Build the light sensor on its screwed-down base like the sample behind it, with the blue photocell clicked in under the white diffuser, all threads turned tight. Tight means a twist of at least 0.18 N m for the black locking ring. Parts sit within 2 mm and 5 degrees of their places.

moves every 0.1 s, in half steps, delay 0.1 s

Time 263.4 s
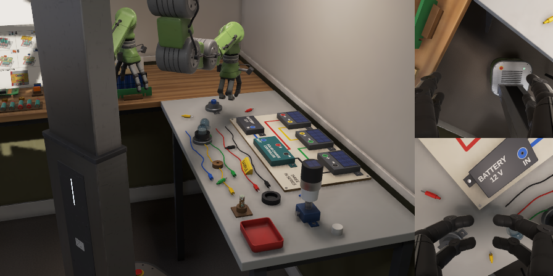C526 R522674703500600501461501408025t518479631i518520631m482520630r482480630e493609632 L424664721499600501572501430126t518574647i518426647m482426647r482574647e403627653

hold
hold
hold
hold
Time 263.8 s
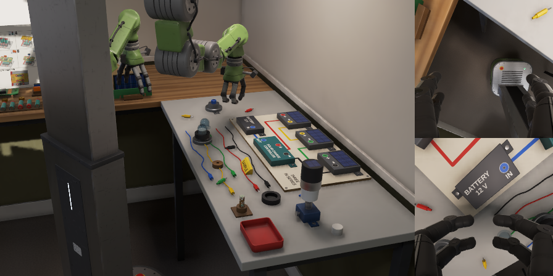C526 R523674699500600500459500409025t518479631i518520631m482520630r482480630e494608628 L426666720500600500570500429126t518574647i518426647m482426647r482574647e404627650

hold
hold
hold
hold
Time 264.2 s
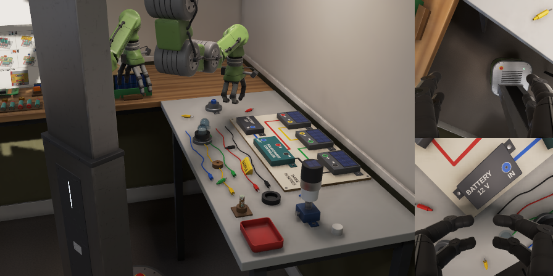C526 R524674698500600500459500409025t518479631i518520631m482520630r482480630e494609627 L427665719500600500570500429126t518574647i518426647m482426647r482574647e404627649

hold
hold
R502470490500502500500
R506438472500504500500
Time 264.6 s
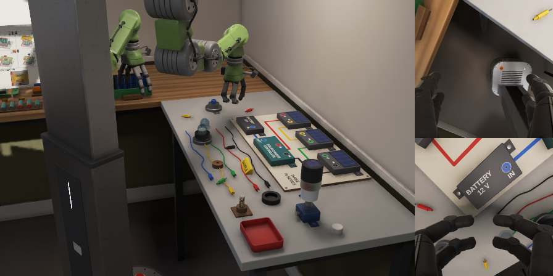C526 R524675699500600500459500409025t518479631i518520631m482520630r482480630e494609628 L427666720500600500570500429126t518574647i518426647m482426647r482574647e404627650

R516414449500506500500
R523412427500508500500
R531436405500508500500
R539470385498508501500
